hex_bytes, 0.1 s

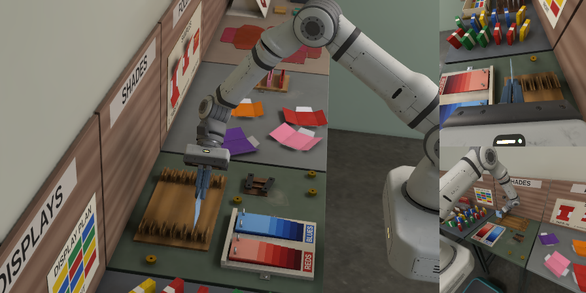R 1 943 1354, -13 70 -71, -98 2 19, 2. Base. Camera 1067, 3 51 86, 100 -5 0

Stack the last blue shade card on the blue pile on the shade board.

8127D47DF7F88638BBFFF800800800
